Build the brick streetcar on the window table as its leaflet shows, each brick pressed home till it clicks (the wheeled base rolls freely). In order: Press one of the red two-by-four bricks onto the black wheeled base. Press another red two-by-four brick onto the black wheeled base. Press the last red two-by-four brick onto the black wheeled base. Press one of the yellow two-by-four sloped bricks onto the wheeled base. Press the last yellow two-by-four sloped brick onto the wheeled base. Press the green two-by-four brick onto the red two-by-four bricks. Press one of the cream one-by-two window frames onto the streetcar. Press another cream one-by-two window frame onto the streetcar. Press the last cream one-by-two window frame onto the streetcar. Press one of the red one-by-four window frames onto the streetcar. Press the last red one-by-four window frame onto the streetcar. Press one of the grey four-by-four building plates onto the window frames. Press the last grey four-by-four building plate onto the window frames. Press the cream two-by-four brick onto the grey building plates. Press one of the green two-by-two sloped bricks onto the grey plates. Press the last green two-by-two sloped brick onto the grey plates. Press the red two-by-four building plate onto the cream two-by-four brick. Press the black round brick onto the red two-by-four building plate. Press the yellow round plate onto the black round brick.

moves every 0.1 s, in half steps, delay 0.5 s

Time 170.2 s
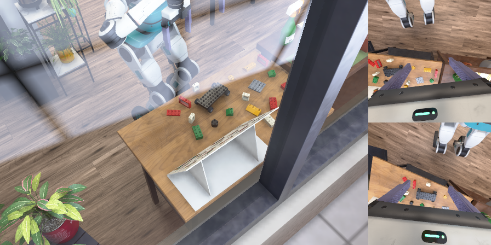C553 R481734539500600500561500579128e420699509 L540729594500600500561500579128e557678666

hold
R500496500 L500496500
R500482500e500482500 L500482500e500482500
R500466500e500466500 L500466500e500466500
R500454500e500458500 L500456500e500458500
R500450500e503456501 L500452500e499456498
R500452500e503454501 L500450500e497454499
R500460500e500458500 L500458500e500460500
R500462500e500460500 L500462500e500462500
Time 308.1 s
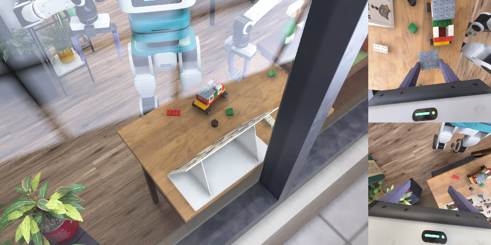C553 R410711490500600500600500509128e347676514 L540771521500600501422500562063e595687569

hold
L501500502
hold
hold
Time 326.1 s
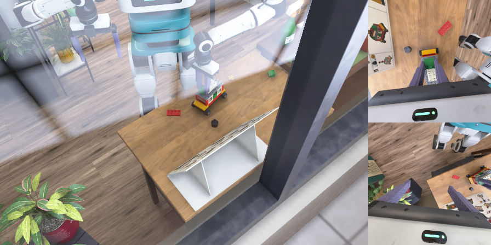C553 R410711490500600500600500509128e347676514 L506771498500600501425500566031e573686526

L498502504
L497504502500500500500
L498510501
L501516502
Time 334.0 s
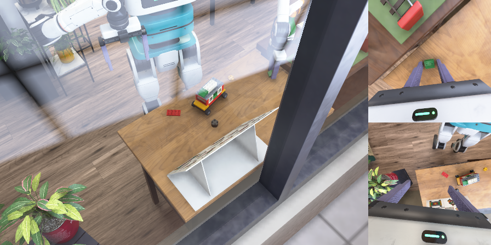C553 R437711481500600500594500534128e370676488 L593799547500600500509500400047e595691610

L500446500
L494396499500506500500
L471396488500538500500
L445418475503570501500
L425436463503584501500
L415448458501588502500
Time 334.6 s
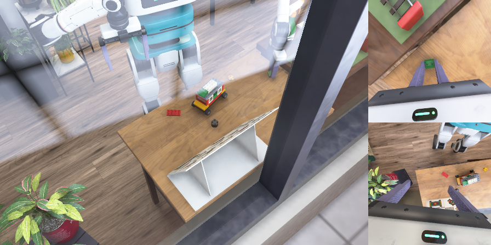C553 R437711481500600500594500534128e370676488 L593798547500600500509500400031e595690613

L409458457500588500500
Re500502500 L406468457500588500500e510486428
L406476457501586502500
L405478455501586502500
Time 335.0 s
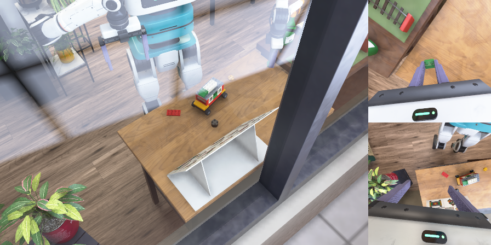C553 R437711481500600500594500534128e370676488 L584777543501600500473500404031e594688614

L402484455499586503500
L402490455499586503500
L404496453498586501500e474488392
Re500500500 L404502453500586500500
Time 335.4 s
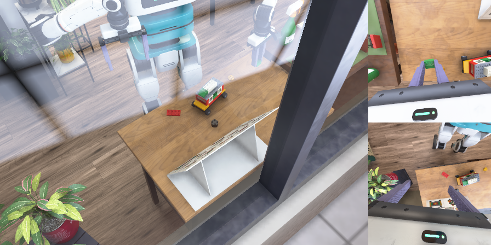C553 R437711481500600500594500534128e370676488 L564768534501600500418501443031e596686598

L405508455501586502500e459500395
L410516459499580503500e456512409
L446514476498548501500
L483504492498516501500
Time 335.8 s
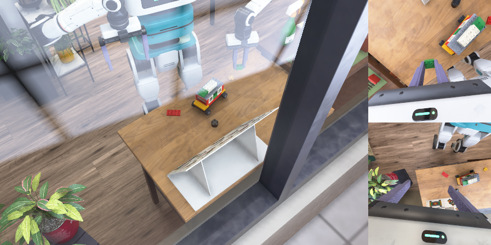C553 R437711481500600500594500534128e370677488 L542765525500600500400500507031e592684574

L500500500
hold
hold
hold
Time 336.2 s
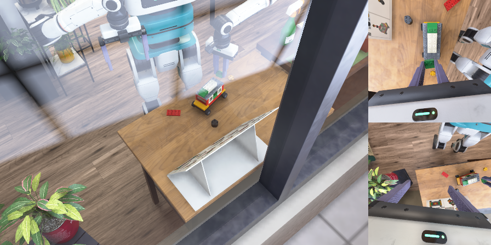C553 R437711481500600500594500534128e370676488 L522767516501600501423500563031e583684555

hold
hold
hold
L503514501
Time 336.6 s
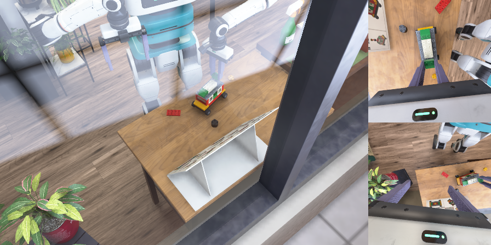C553 R437711481500600500594500534128e370676488 L521767516500600500424500565031e583684555

L503528501
L500528500
L499520498
L498514497
L498512497
L497508499
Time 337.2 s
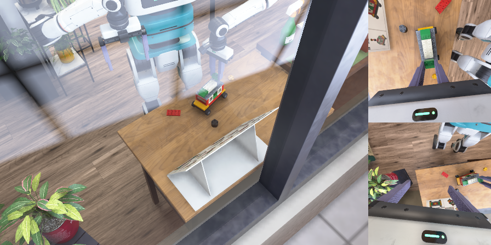C553 R437711481500600500594500534128e370676488 L521770516500600500424500565031e583686555

L497504502
hold
L499506503
L499510503
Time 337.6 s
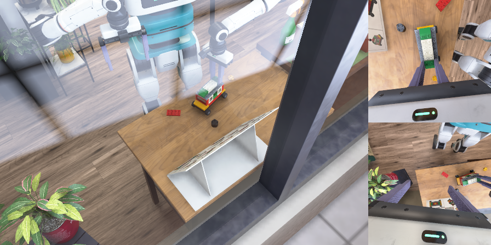C553 R437711481500600500594500534128e370676488 L521774515500600500424500565031e582688554

L501516502
L501520502
L504522502
hold
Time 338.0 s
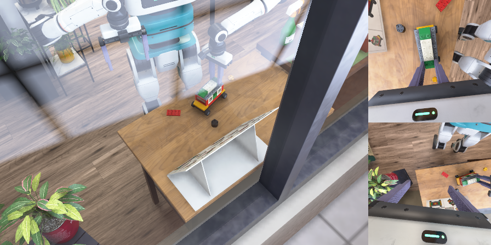C553 R437711481500600500594500534128e370676488 L521774515500600500424500565031e582688554

hold
L505514504
L505506504
L502504503
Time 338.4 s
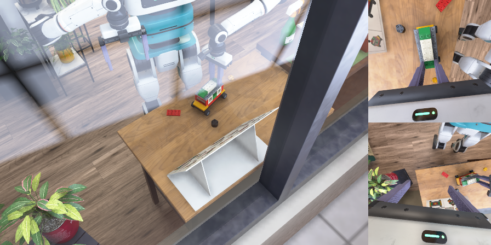C553 R437711481500600500594500534128e370676488 L520775515500600499424500565031e582689554

hold
hold
hold
L503502501500500500516
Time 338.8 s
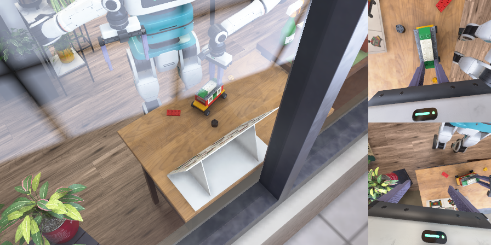C553 R437711481500600500594500534128e370676488 L521775515500600500424500565031e582689554

hold
hold
hold
L500500500
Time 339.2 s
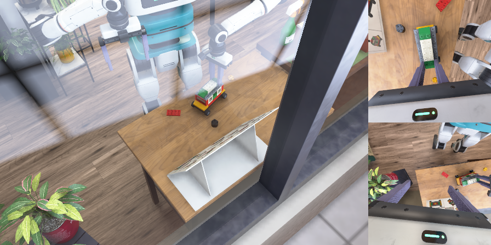C553 R437711481500600500594500534128e370676488 L521775515500600500424500565031e582689554

hold
hold
hold
L500478500
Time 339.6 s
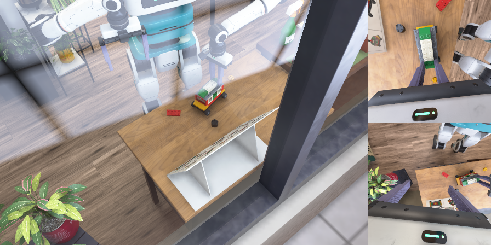C553 R437711481500600500594500534128e370676488 L521775515500600500424500565047e582689554

L493456500502502499500
L456450498500520500500
L412458494500540500500
L392480478502548499500e425488413
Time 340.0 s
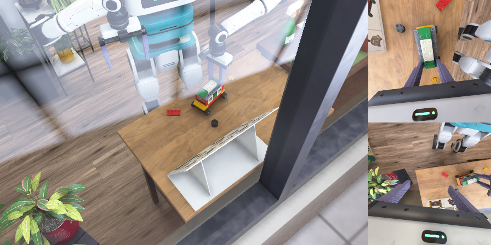C553 R437711481500600500594500534128e370676488 L521775515500600500424500565047e582689554

L391504462502548499500e412498412
L396524452500546500500e407514422
L401538446499546503500e408526434
L410552440499548503500
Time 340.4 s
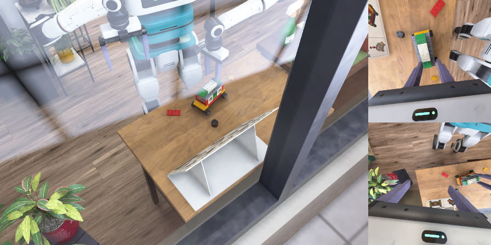C553 R437711481500600500594500534128e370676488 L511765515500600499435500576047e577684548

L421564435498548501500
L436580437498548501500
L453582440498544501500
L474554462497528502500
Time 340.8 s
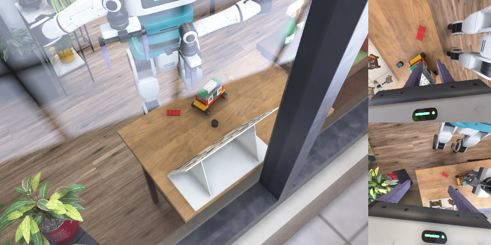C553 R437711481500600500594500534128e370676488 L487770506501600501467499594047e556687530

hold
L503504498
hold
hold
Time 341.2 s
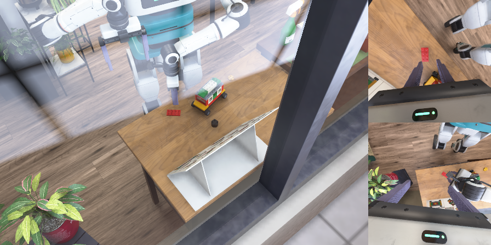C553 R437711481500600500594500534128e370676488 L472785493501600501502499600047e536697523

hold
L502542499
L502580499
L500566500
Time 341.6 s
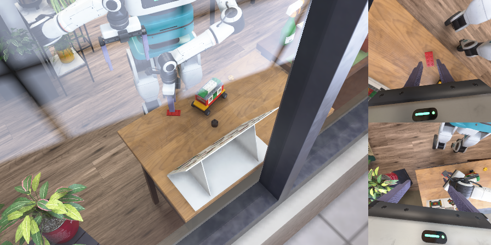C553 R437711481500600500594500534128e370676488 L471788491500600500507500600047e535698523

L499530498
hold
L500502500
hold
hold
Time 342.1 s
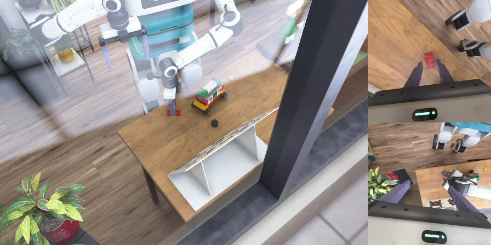C553 R437711481500600500594500534128e370676488 L471799491500600500507500600047e533705524

L500502500500500500475
hold
hold
hold
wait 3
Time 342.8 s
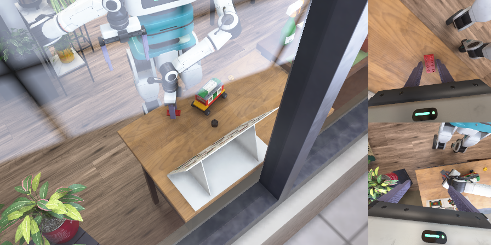C553 R437711481500600500594500534128e370676488 L471801491500600500507500600047e533706524

hold
L500448500
L503396501500496500500
L519388507502478499500
L534404515502462499500
L550416522500454500500
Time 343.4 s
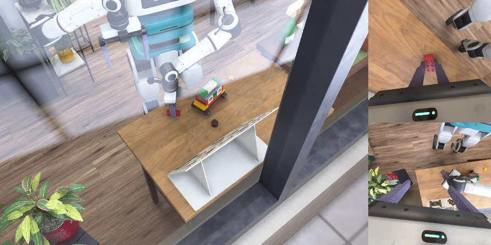C553 R437711481500600500594500534128e370676488 L471801491500600500507500600031e533706524

L565428526502452499500
L577444533503452501500
L585458534503452501500
L591476535502452499500
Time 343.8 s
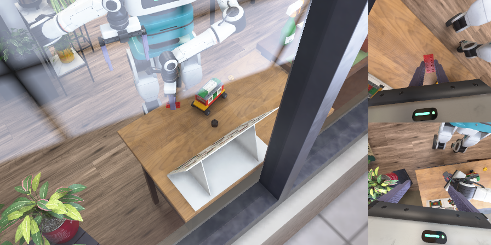C553 R437711481500600500594500534128e370676488 L474781492500600499495501600031e541693524

L592492537502452499500
L589514537502452499500
L579530532502456499500e559506557
L547526519502472499500
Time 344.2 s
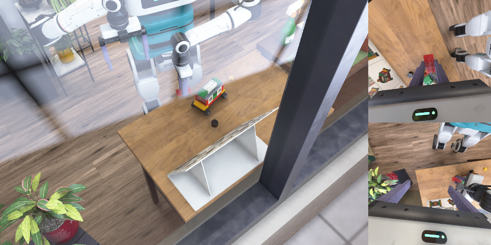C553 R437711481500600500594500534128e370676488 L489766498499600499460500592031e559685532

L514508507
hold
L499500498
hold
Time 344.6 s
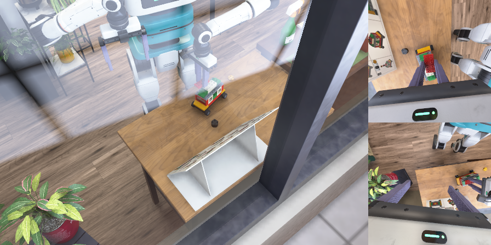C553 R437711481500600500594500534128e370676488 L509767505500600500429500571031e574685544

hold
hold
hold
L500504500
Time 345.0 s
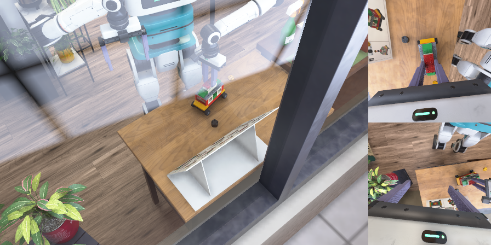C553 R437711481500600500594500534128e370677488 L513769507500600500424500565031e575686545

L500510500498500501500
L500512500
L501510502
hold
L497502502
L497504502
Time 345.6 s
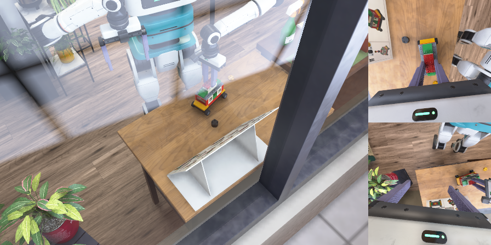C553 R437711481500600500594500534128e370677488 L513769507500600500424500565031e575686545

hold
L499510503
L501518502
L501524502
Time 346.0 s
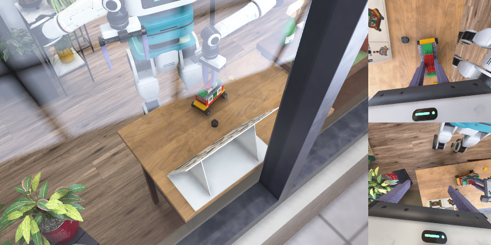C553 R437711481500600500594500534128e370676488 L513771507500600499424500565031e576687546

L502530503
L502528503
L503524505
L503516505
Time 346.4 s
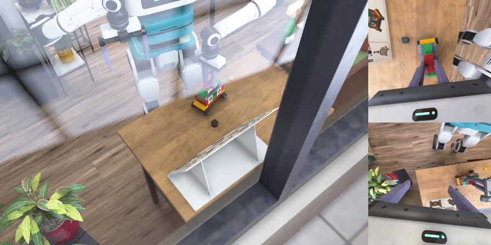C553 R437711481500600500594500534128e370676488 L513771506500600499424501565031e576687546

L503506505
L502504503
hold
hold
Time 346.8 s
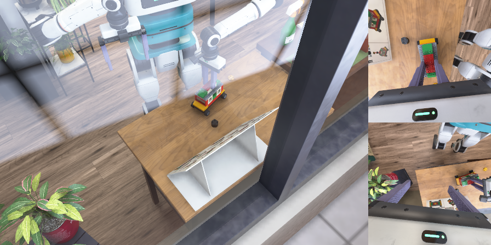C553 R437711482500600500594500534128e370677488 L513772506500600499424501565031e575687545

hold
L501502502502500499515
hold
hold
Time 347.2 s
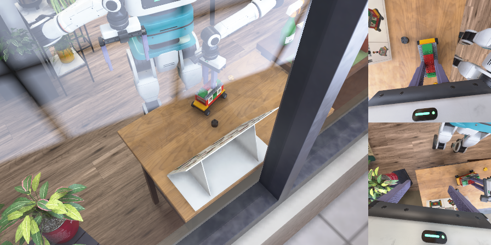C553 R437711481500600500594500534128e370677488 L513772507500600499424500565031e576687546

hold
hold
hold
hold
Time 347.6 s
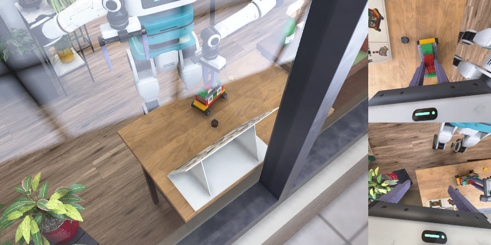C553 R437711481500600500594500534128e370677488 L513772507500600499424500565031e576687546

L500484500
L501466494
L504448463500502500500
L511444430500504500500
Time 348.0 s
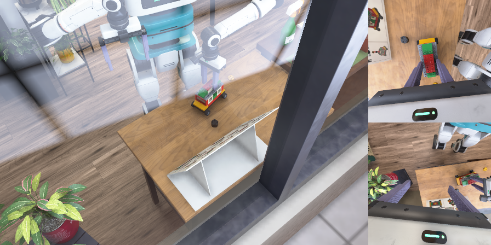C553 R437711481500600500594500534128e370676488 L513772507500600500424500565046e575687545

L513482407500504500500
L515530401500504500500
L514566409500506500500e455530458
L514586423500506500500e454540463
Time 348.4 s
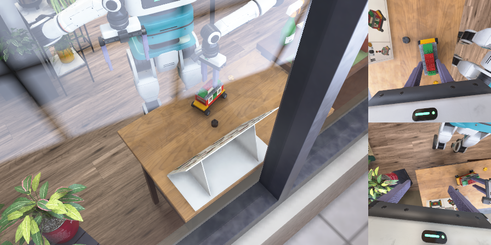C553 R437711481500600500594500534128e370676488 L514765503500600500424500566046e575684545

L510600440497506499500e461558473
L508604454e462560480
L505568475497502499500
L502522492
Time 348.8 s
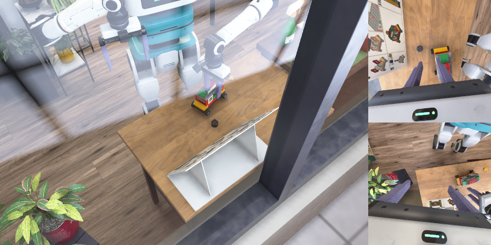C553 R437711481500600500594500534128e370676488 L516769483500600501427499568046e566687537

hold
hold
L500532500
L500560500
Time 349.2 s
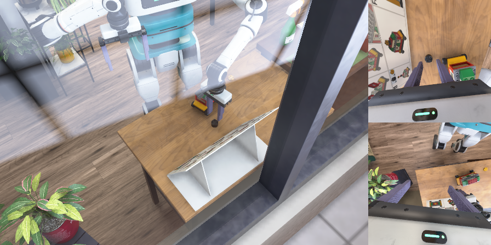C553 R437711481500600500594500534128e370676488 L518787473500600501429499570046e558698532

L500556500
L502534499
L500516500
hold
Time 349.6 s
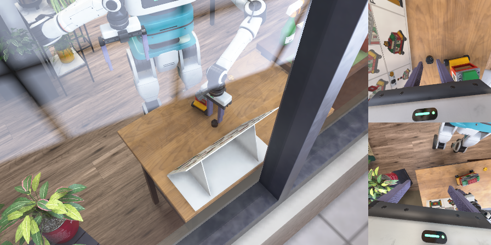C553 R437711481500600500594500534128e370676488 L518790473500600500429500570046e557699532

hold
L500500500500500500475
hold
hold
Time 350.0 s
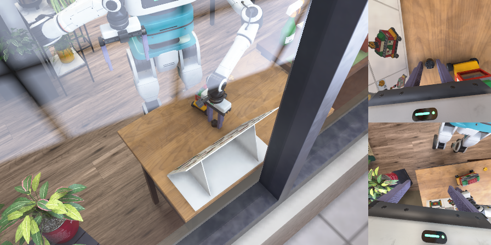C553 R437711481500600500594500534128e370676488 L518799473500600500429500570046e555704532

hold
hold
hold
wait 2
L500448500
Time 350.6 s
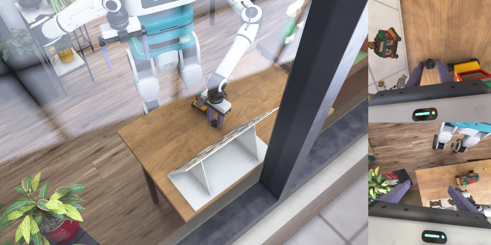C553 R437711481500600500594500534128e370676488 L518799473500600500429500570031e555704532

L499396503
L497382517500498500500
L494396535502496499500
L491410552503496501500
L490422567503496501500
L487440585503496501500
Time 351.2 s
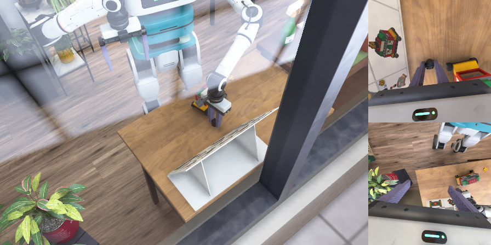C553 R437711481500600500594500534128e370676488 L518791472500600499429501570030e558698532

L485462597503494501500
L485496599
L485522592503496501500e525500527
L490520557
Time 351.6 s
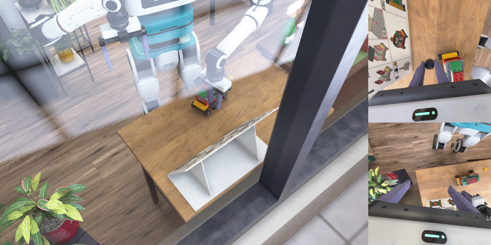C553 R437711481500600500594500534128e370676488 L516769481500600499427501569030e567686538

hold
L499502503
hold
hold
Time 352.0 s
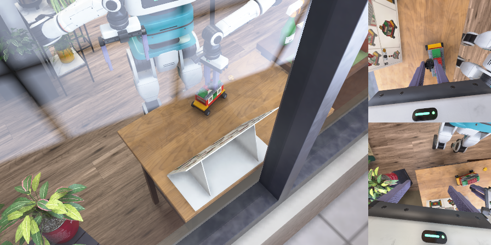C553 R437711481500600500594500534128e370676488 L514764502500600499425501566030e575684545

hold
hold
hold
L501506497500498500500
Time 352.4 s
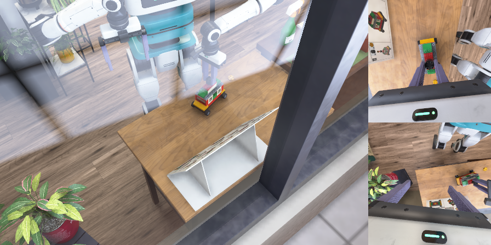C553 R437711481500600500594500534128e370676488 L513766507500600500425500566030e576684546

L502510496
L502512499500498500500
L500510500
L498506501
L498504501
hold
L497506502
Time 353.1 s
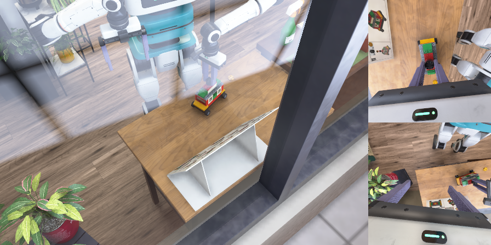C553 R437711481500600500594500534128e370676488 L513767506500600500424500565030e576685546

L498512501
L501516502
L502520503
L501520502
